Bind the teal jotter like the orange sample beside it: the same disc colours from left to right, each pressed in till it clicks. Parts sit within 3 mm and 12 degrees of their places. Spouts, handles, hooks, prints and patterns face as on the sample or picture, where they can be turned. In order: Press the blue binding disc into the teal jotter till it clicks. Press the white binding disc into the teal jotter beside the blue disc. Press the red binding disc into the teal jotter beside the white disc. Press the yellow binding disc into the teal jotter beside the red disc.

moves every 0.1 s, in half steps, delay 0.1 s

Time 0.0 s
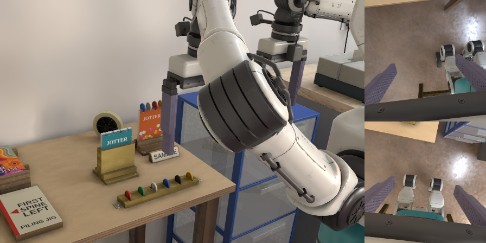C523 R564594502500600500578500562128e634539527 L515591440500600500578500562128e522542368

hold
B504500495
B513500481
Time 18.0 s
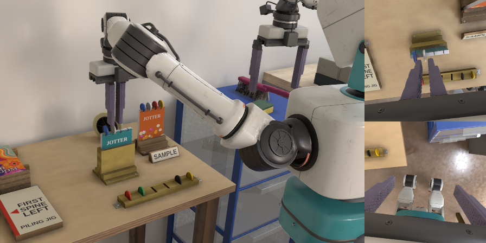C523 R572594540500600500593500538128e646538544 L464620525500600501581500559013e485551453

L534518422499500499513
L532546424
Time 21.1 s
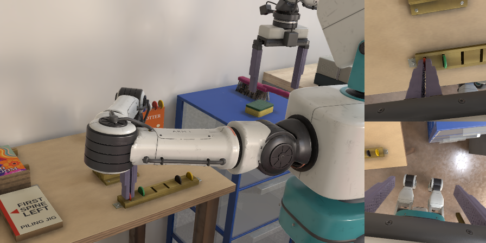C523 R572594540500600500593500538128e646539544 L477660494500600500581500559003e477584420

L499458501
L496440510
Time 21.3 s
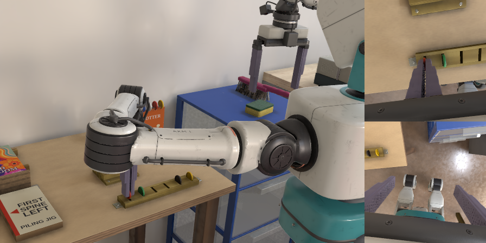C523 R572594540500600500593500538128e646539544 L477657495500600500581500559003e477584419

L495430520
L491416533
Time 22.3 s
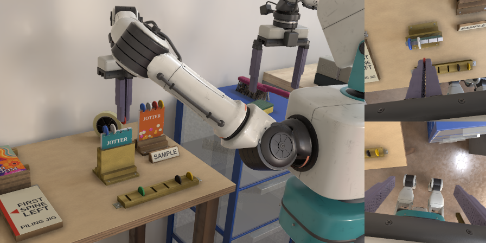C523 R572594540500600500593500538128e646539544 L469617524500600499581500559003e485549448

L486522539e496516537
L491518516
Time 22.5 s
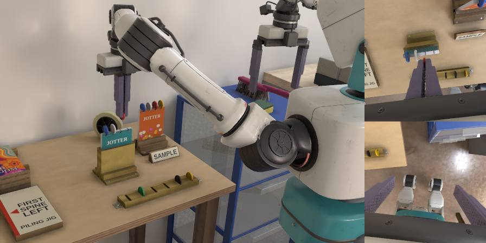C523 R572594540500600500593500538128e646539544 L467618530500600499581500559003e487548457

hold
hold
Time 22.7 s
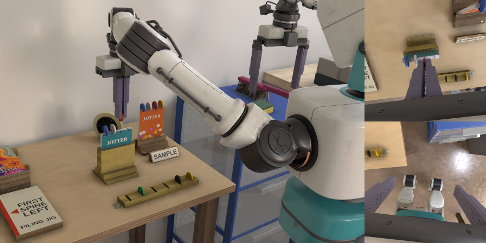C523 R572594540500600500593500538128e646539544 L466620532500600500581500559003e486550459

hold
hold
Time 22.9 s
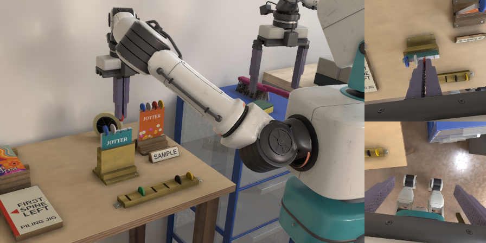C523 R572594540500600500593500538128e646539544 L466620532500600500581500559003e486550459

hold
hold
L499500499
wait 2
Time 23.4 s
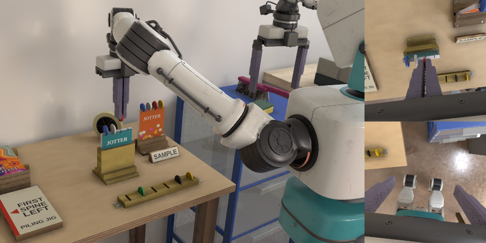C523 R572594540500600500593500538128e646539544 L466620531500600500581500559003e486550459

hold
L501514501
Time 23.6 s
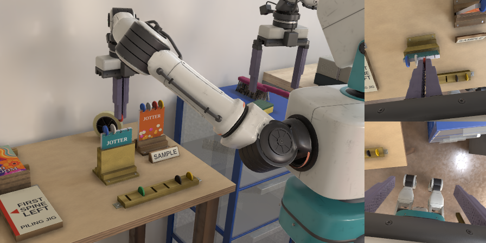C523 R572594540500600500593500538128e646539544 L466620531500600500581500559003e486550459

L501526501500502500500
L500532500
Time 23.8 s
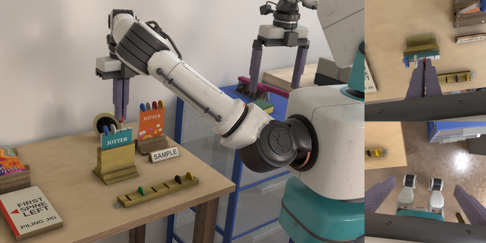C523 R572594540500600500593500538128e646539544 L466622531500600500581500559003e486551459

L500530500
L501526501
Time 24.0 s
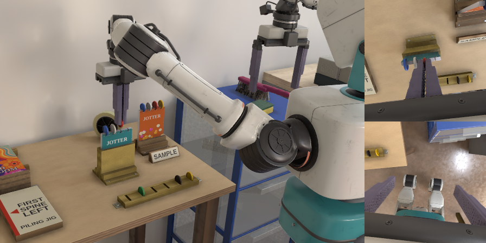C523 R572594540500600500593500538128e646539544 L466625531500600500581500558003e485552459

L501524501
L500522500
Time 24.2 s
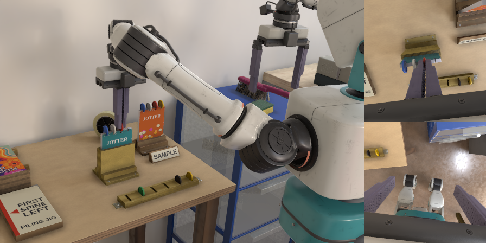C523 R572594540500600500593500538128e646539544 L467628532500600500581500558003e484553459

L501520499
L500522500
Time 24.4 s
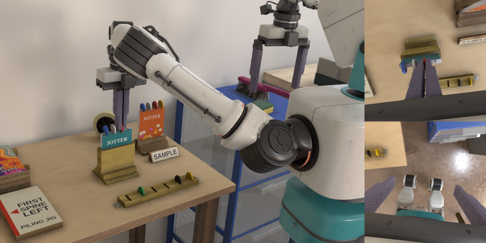C523 R572594540500600500593500538128e646539544 L467628532499600501581500558003e484553459

hold
L499512499
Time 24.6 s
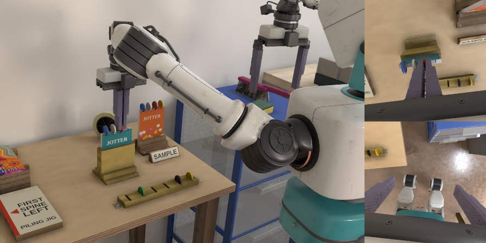C523 R572594540500600500593500538128e646539544 L467628532499600501581500558003e484553459

L499504499
L500496500
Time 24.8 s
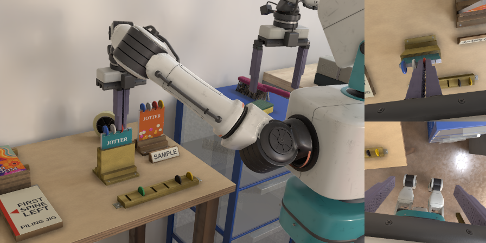C523 R572594540500600500593500538128e646539544 L467628532500600500581500558003e484553459

L501490499
L500488500
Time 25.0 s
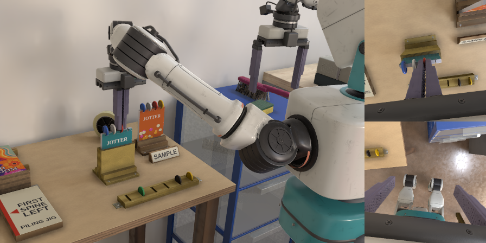C523 R572594540500600500593500538128e646539544 L466628532500600500581500558003e484553459

L500494500
hold
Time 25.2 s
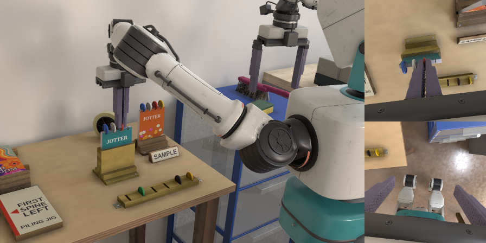C523 R572594540500600500593500538128e646539544 L466627532500600500581500558003e485552459

hold
L500506500
L500512500500500500510
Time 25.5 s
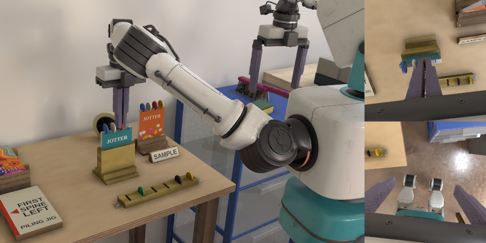C523 R572594540500600500593500538128e646539544 L466627532500600500581500558003e485552459

L500510500
hold
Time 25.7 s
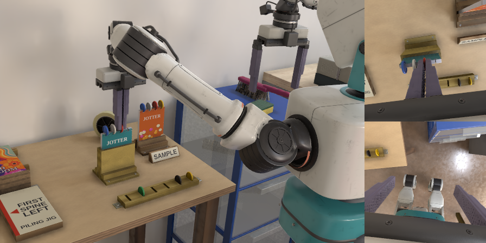C523 R572594540500600500593500538128e646539544 L466628532500600500581500558003e484553459

hold
L501498499
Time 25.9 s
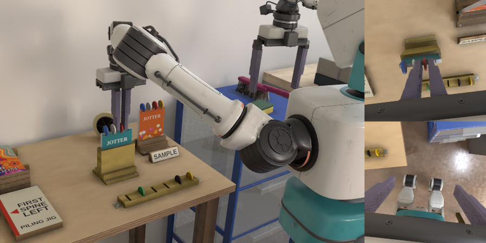C523 R572594540500600500593500538128e646539544 L467628532500600500581500558013e484553459

L504482496
L508466491
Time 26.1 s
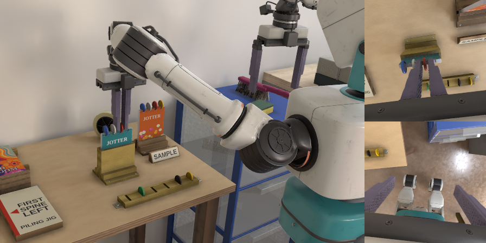C523 R572594540500600500593500538128e646539544 L467628531500600500581500558013e484553459

L524454489
L545454487
